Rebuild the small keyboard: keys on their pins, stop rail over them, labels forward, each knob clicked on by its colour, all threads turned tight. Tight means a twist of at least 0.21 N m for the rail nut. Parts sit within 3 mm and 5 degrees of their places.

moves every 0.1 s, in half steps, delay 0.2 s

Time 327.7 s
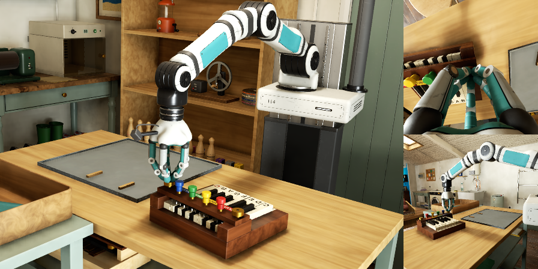C515 R485607545499600499538501592009t500487647i512497646m507510646r493510646l489497646e541510623

R503518504
R503508504m501502502l499499501
R501494503l500499500
R501490503500472500500m501502501l501500500
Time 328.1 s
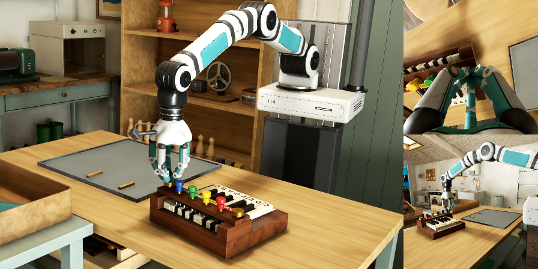C515 R485607545500600500539500592009t500487647i512497647m507510647r493510647l488496647e540510623

R501490503500430500500i501499500m501501500l501500499
R501492503500404500500i498500499m500499499r500499499
R501496503500396500500m499498499
R501498503500396500500
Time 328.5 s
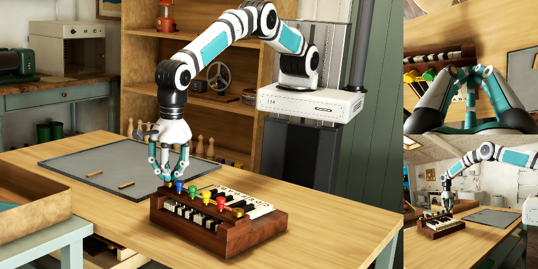C515 R485606545500600500506500600011t500487647i514496648m508512648r493511647l488496647e541509623

R501500503498396499500i499500499
R501500503498394499500
R498498504500394500500
R499498502500396500500
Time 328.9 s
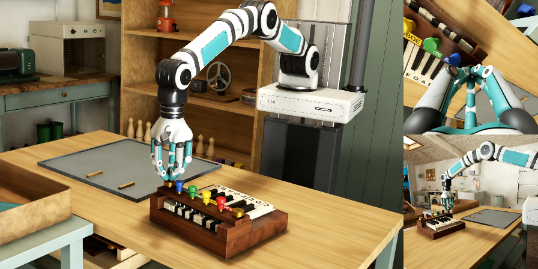C515 R485606545500600500433500574010t500487647i512496647m508510647r493510647l488496646e541509624

R501498503500396500500
R501498503500394500500
R501498503500394500500
R501500503500396500500
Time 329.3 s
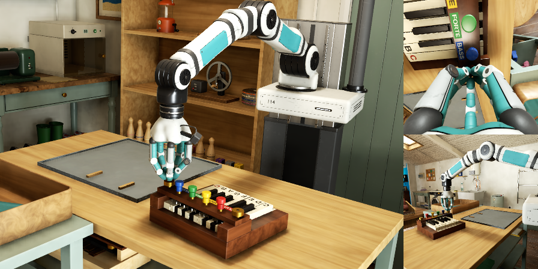C515 R485606545500600500400500504009t500487647i512496647m508510647r492510647l488496646e541509624

R499498502500396500500
R499498502500396500500
R501498503500394500500
R501500503500394500500
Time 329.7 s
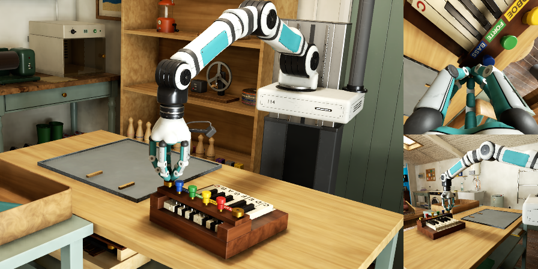C515 R485606545500600500428500431009t500487647i512496647m508510647r492510647l488496646e541509623

R501498503498396499500
R501498503500396500500
R499498502500396500500
R499498502500394500500
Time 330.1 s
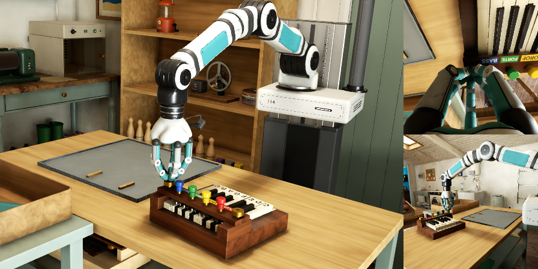C515 R485606545500600500509500400009t500487647i512496647m508510647r492510647l488496646e541509624

R501498503500394500500
R501498503500396500500
R501498503500396500500
R501498503500394500500
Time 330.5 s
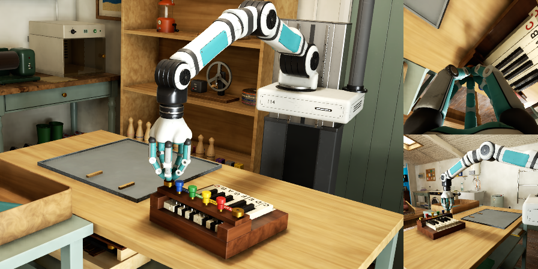C515 R485606545500600500571500429009t500487647i512496647m508510647r492510647l488496646e541509623

R501498503498394499500
R501498503498396499500
R499498502499396502500
R499498502499396502500
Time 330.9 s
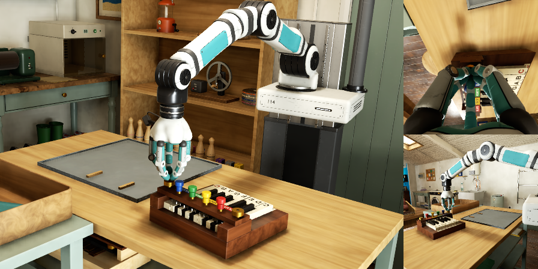C515 R485606545501600500600499501009t500487647i512496647m508510647r492510647l488496646e541509624

R501498503500408500500
R501498503500448500500
R501498503500484500500
hold
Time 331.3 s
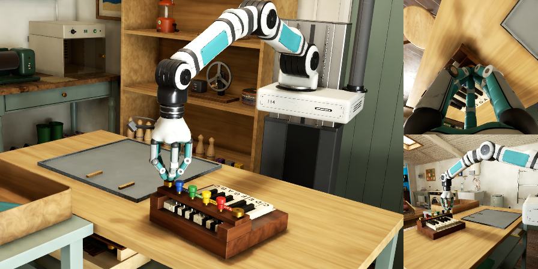C515 R485606545500600500574500567009t500487647i512496647m508510647r492510647l488496646e541509624

hold
R501514503
R501528503500508500500
R501522503500544500500
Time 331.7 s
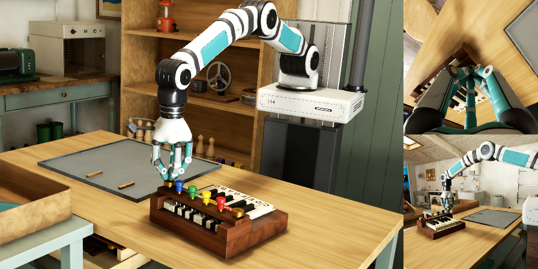C515 R485606545500600500574500568009t500487647i512496647m508510647r492510647l488496646e541510623

R503520504500584500500
R501520503501602498500
R500518504501606498500
R502518505501606498500r500500501
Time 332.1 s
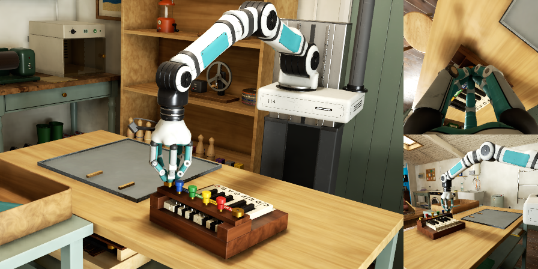C515 R485607545499600500595501532008t500488646i512496646m507509646r493510646l488496646e540511623

R502518505500606500500t500499501i499500501m501501501
R502518505500606500500
R502518505501608498500
R501520503501608498500
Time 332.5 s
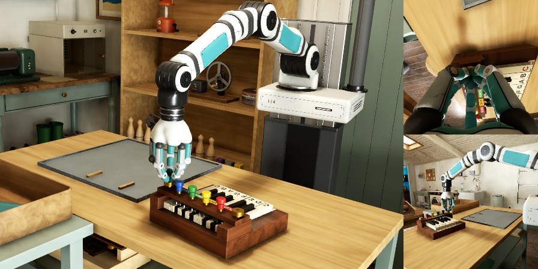C515 R485607545499600500584500446008t500488647i512496647m507509646r493510647l488496646e541510623

R501520503501606498500
R500520504500606500500m500501500
R500520504500606500500
R500520504500606500500r499501500
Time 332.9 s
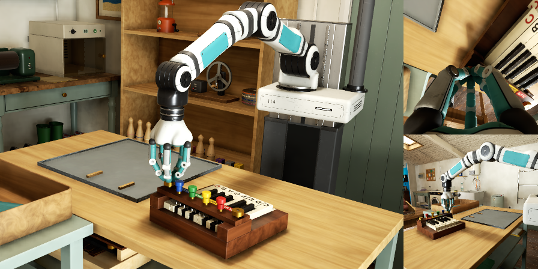C515 R485607545500600500530500404008t500488647i511496647m507509647r493510647l488496646e540510623

R500520504501608498500
R500520504501608498500t500498500
R500518504500606500500
R500518504500606500500r500500501
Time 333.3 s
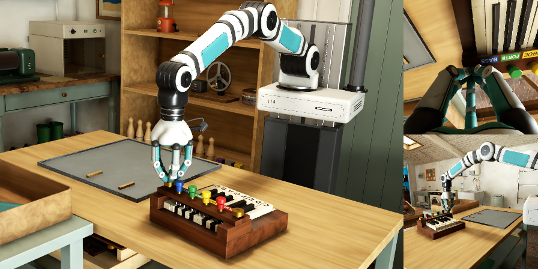C515 R485607545500600500444500417008t500488646i511496647m507510646r493510646l488496646e540511623

R499518506500606500500t500500501i501501500
R499518506501606498500
R501518507501608498500t500501500
R502518505503608499500
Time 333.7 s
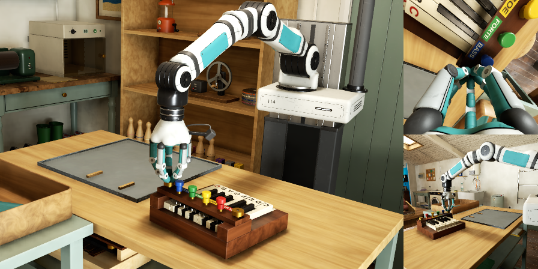C515 R485607545500600499404500472009t500487646i511496646m508510646r493510646l488496646e540510623

R502518505503606499500m499500500
R502518505500606500500
R502518505500606500500
R502518505501606498500r498501500
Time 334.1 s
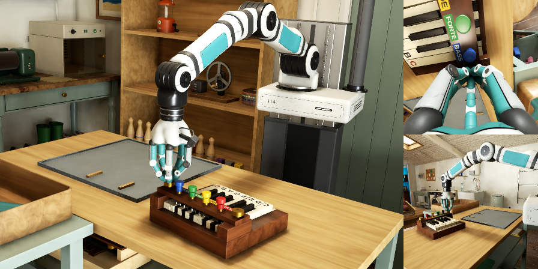C515 R485608545500600500413500550008t500488646i512496646m508510646r494509646l488496646e541510623

R502518505501606498500r498501500
R502518505501608498500r498501501
R502518505501608498500t500500501m499500501l500500501
R502518505501606498500i500500501r499500501
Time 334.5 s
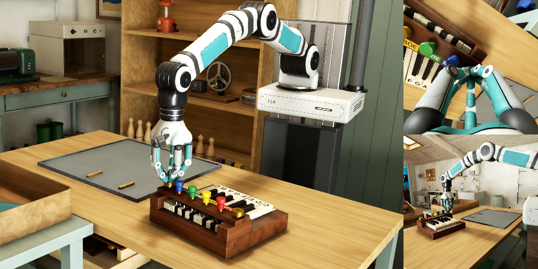C515 R485608545500600499475501597008t500488646i512496646m507510646r493510646l488496646e540510623

R502518505501578498500t500499501
R502518505501536498500
hold
Rt500499500
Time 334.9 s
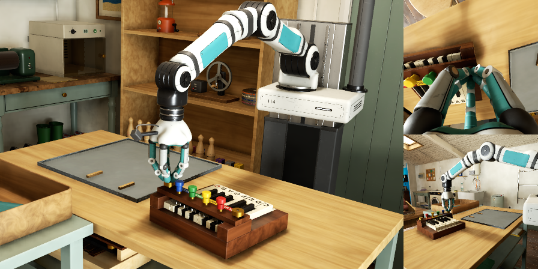C515 R485608545500600499538501593008t500488647i511496647m507510647r493510646l488497647e540510623

Ri501500500
R503508504m500501501
R503494504
R501490503502474501500
R501490503500430500500m500501500r501500500
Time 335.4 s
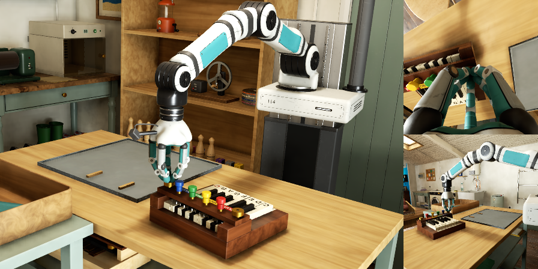C515 R485607545500600500539500592009t500487647i512496647m507509647r492510647l488496647e540510623

R501492503500404500500i499500500
R500496504500396500500m500499499
R501498503500394500500m500499499
R501500503498396499500
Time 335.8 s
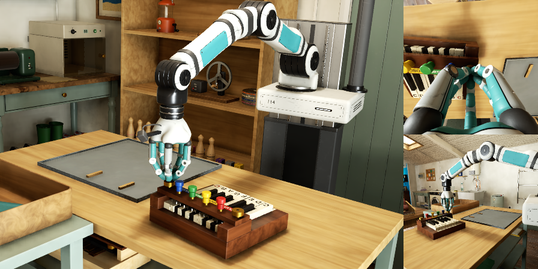C515 R485606545500600500476500597010t500487647i512496647m507511647r493511647l488496647e541509623

R501498503498396499500
R499498502500394500500
R499498502500394500500
R501500503500396500500
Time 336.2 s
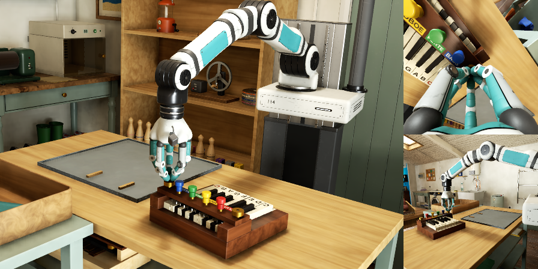C515 R485606545500600500419500559010t500487647i512496647m508510647r493511647l488496647e541509624

R501498503500396500500
R501498503500394500500
R501498503500394500500
R499498502500396500500
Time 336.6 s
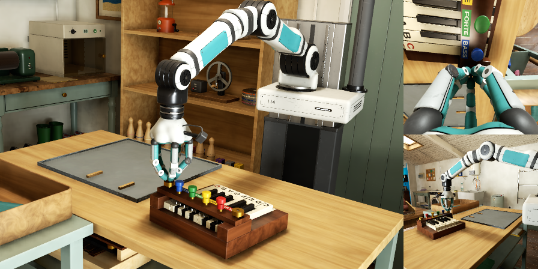C515 R485606545500600500401500484010t500487647i512496647m508510647r493511647l488496647e541509623

R499498502500396500500
R501500503500396500500
R501500503498396499500
R501498503500394500500
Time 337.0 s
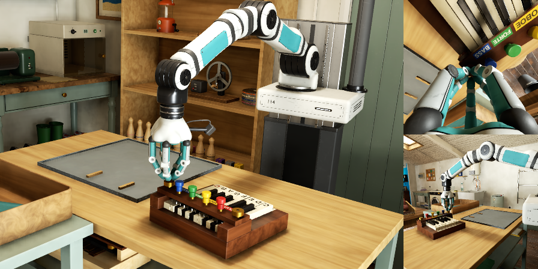C515 R485606545500600500451500413010t500487647i512496647m508510647r493511647l488496647e541509623

R501498503500394500500
R502498501500396500500
R499498502500396500500
R499498502500394500500
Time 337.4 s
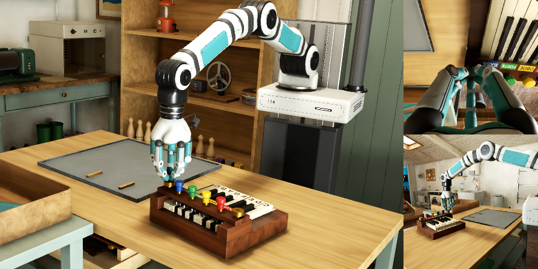C515 R485606545500600500528500404010t500487647i512496647m508510647r493511647l488496647e541509624

R501498503500394500500
R501498503500396500500
R501498503500396500500
R501498503498396499500
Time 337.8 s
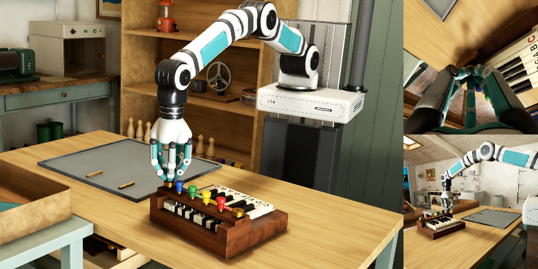C515 R485606545500600500588500453010t500487647i512496647m508510647r493511647l488496647e541510623

R501498503498394499500
R498498504499394502500
R499498502499396502500
R501498503500408500500
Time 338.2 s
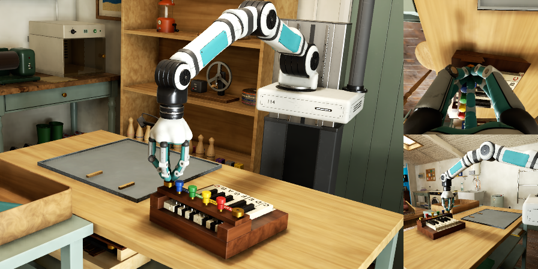C515 R485606545500600500598500521010t500487647i512496647m508510647r493511647l488496647e541509624

R501498503500448500500
hold
hold
R501514503500500500500
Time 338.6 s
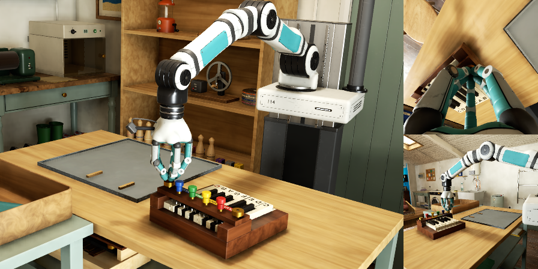C515 R485606545500600500574500568010t500487647i512496647m508510647r493511647l488496647e541509624

R503526504500506500500
R503520504500544500500
R502520505501584498500
R500520504501602498500r499500500
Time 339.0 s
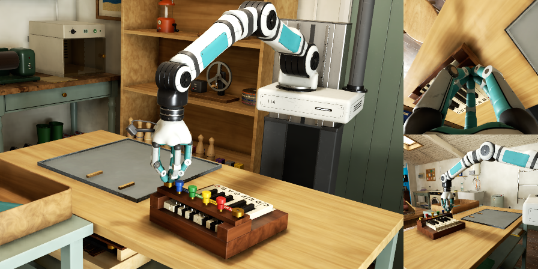C515 R485608545499600500578501563009t500487647i512496647m508510647r494510647l489496647e541510623

R500520504501606498500
R503520504501608498500l499499500
R503520504501608498500
R503518504501606498500i501501500r498499500
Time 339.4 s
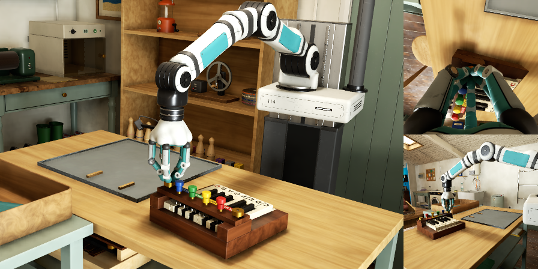C515 R485608545500600499598500483009t500487647i511496646m508510646r494510646l489497646e540510623

R501518503500606500500m499501501
R500518504500608500500i501501501
R500518504501608498500i501501501r499500501l499499501
R500518504501606498500
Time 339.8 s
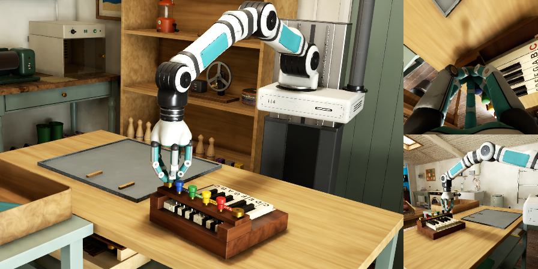C515 R485608545500600499556500417008t500487647i511496646m507509646r493510646l488496646e541510623

R500518504501606498500
R500518504501608498500i502502501m499502501
R502518505503608499500
R502518505503606499500m499503502r500501501
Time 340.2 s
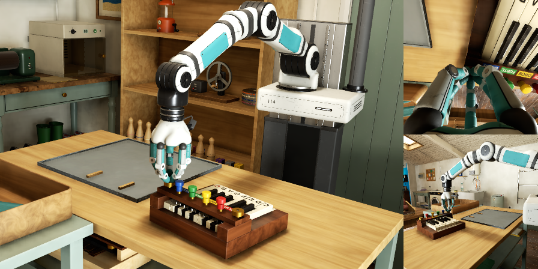C515 R485608545500600499490499400008t500487647i511495646m507509646r493509646l489496646e540510623

R502518505501606498500
R502518505501606498500i502502502l499500502
R501518507501606498500i501501501
R502518505501608498500m500504501
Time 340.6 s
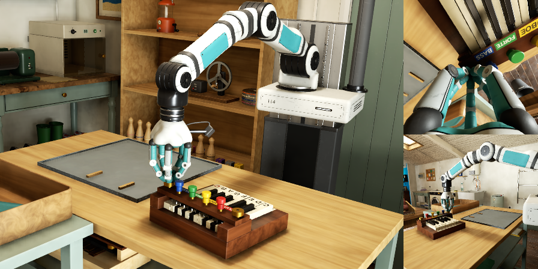C515 R485608545500600499422499437008t500487647i511496646m507508646r493509646l488496646e540510623

R502518505501608498500i501500500m500504501r499502501
R502518505501606498500m500504501
R502518505501606498500l498499501
R502518505501608498500
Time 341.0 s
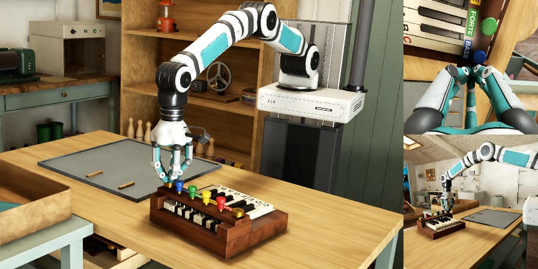C515 R485608545500600499402500522009t500487647i511496647m507510647r494510647l489497647e540510623

R502518505501608498500
R502518505500606500500m500504501
R502518505500606500500
R502518505501606498500r498501501l497498502
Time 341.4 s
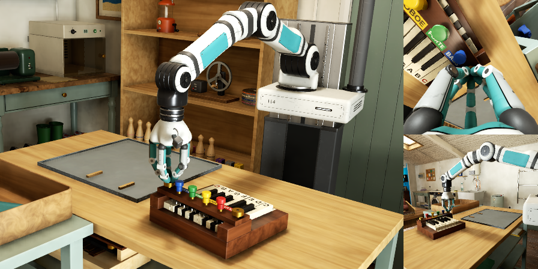C515 R485608545500600500448500585009t500487647i511496646m507510646r493510646l489497646e541510623

R502518505501608498500
R502518505500608500500m500501501
R502518505500578500500m500500501
R502518505501536498500
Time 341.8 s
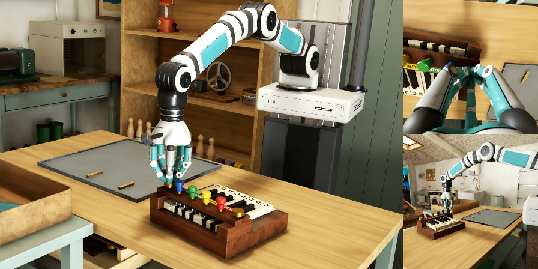C515 R485608545500600500525501597009t500487647i511496646m507510646r493510646l489497646e541510623

Ri501501501
hold
hold
R501508503r499500501
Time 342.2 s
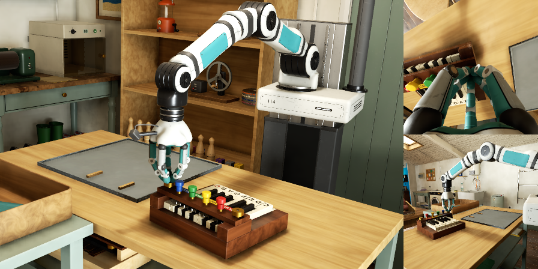C515 R485608545500600500539500592009t500487647i511496646m507510646r493510646l489497646e540510623

R501494503l497497502
R501488503500472500500
R501490503499430502500l498499501
R501494503500404500500i500500499m500499499r501500499l501501499
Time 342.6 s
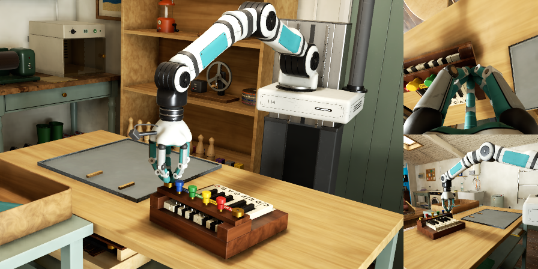C515 R485607545500600500524500597010t500487647i512496647m507511647r492510647l486494648e541510623

R501498503500396500500
R501498503500396500500l502501498
R501498503500396500500
R501498503500394500500i499500500
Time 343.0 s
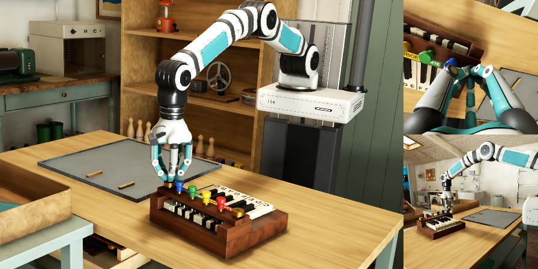C515 R485606545500600500458500591010t500487647i512496646m508510647r492510647l487495647e541509623

R499498502498394499500l501501500
R499498502498396499500
R499498502500396500500
R501498503500394500500
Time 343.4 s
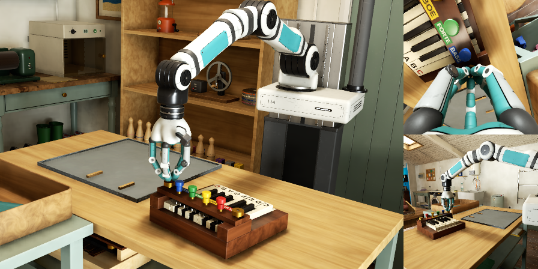C515 R485606545500600500403500523010t500487647i512496647m508510647r492510647l488496647e541509624

R501500503500394500500
R500498504500396500500
R501498503500396500500
R501498503500396500500
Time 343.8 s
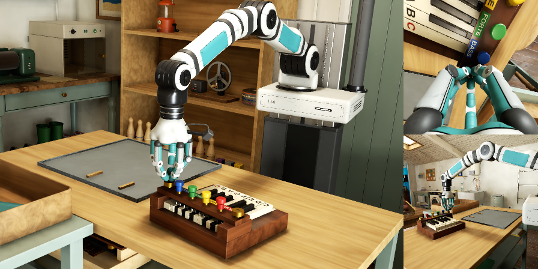C515 R485606545500600500415500447010t500487647i512496647m508510647r493510647l488496647e541509624

R501500503500396500500
R499498502500394500500
R499498502500394500500
R501498503499396502500
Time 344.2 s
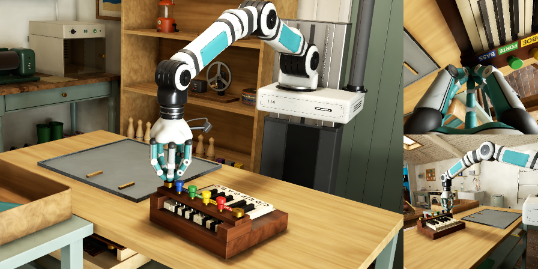C515 R485606545500600500479500402010t500487647i512496647m508510647r493510647l488496647e541510623

R501498503499396502500
R501498503500394500500
R501498503500394500500
R499498502500396500500
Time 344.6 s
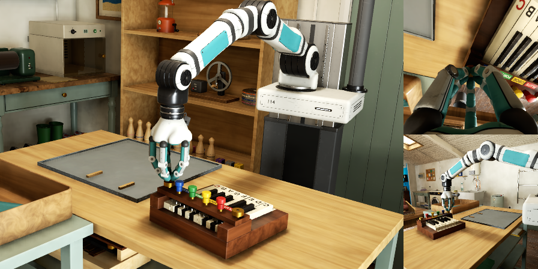C515 R485606545500600500556500417010t500487647i512496647m508510647r493510647l488496647e541509624

R499498502500396500500
R501498503500396500500
R501498503500394500500
R501498503500394500500
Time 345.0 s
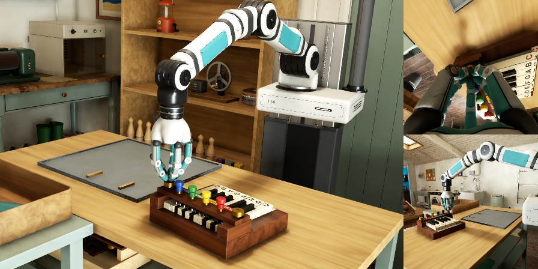C515 R485606545500600500596500471010t500487647i512496647m508510647r493510647l488496647e541509624

R501500503500396500500
R501498503500396500500
R501498503500408500500
R499498502498448499500
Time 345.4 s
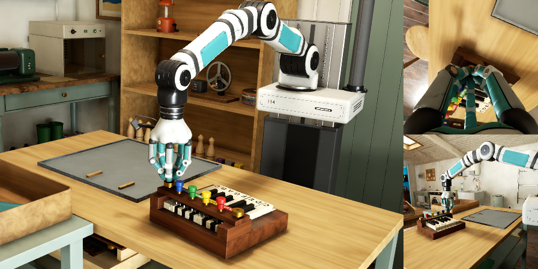C515 R485607545500600500587500549010t500487647i512496647m508510647r493510647l488496647e541510623

R499498502498484499500
hold
R501498503
R501506503
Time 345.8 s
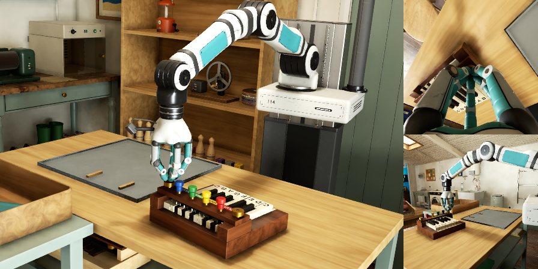C515 R485606545501600500574500568010t500487647i512496647m508510647r493510647l488496647e541510624

R503532504
R504548506500514500500
R504544506502552501500
R504544506503588499500i501500501
R502544505502604496500m500501501
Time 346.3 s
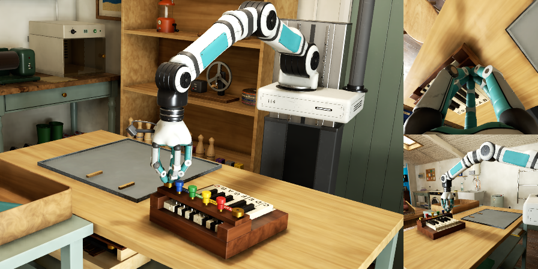C515 R485608545499600499584501554008t500487647i510496646m507509645r493510645l489497646e540511623

R502544505502606496500m500501502r499501502
R502544505504606497500i502500502l498499502
R502544505503608499500m500502502
R502544505501608498500i503501502
